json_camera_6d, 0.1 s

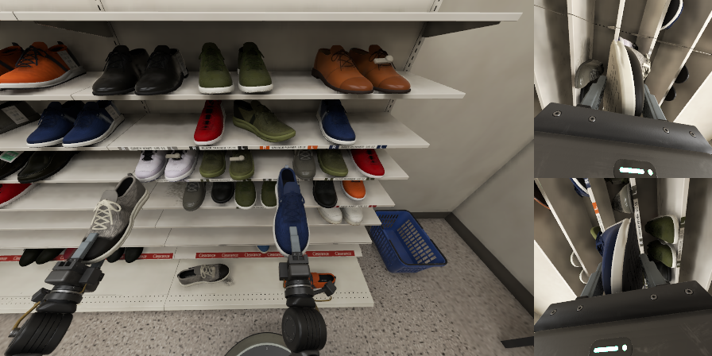R 74 172 526, -2 -73 68, 0 68 73, 55. L -506 195 540, -3 -72 69, 0 -69 -72, 55. Base. Head 0 42. Camera 1375, 0 -74 -67
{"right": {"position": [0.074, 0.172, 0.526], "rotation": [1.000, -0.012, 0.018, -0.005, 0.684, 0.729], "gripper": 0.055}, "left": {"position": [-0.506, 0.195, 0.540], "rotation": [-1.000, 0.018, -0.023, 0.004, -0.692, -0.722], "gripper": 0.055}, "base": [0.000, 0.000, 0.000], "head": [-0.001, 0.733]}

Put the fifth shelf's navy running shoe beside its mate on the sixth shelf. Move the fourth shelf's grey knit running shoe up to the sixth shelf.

{"right": {"position": [0.136, 0.168, 0.524], "rotation": [1.000, -0.007, 0.011, -0.004, 0.665, 0.747], "gripper": 0.045}, "left": {"position": [-0.506, 0.168, 0.517], "rotation": [-1.000, 0.014, -0.016, 0.002, -0.674, -0.739], "gripper": 0.045}, "base": [0.000, 0.000, 0.000], "head": [0.000, 0.733]}
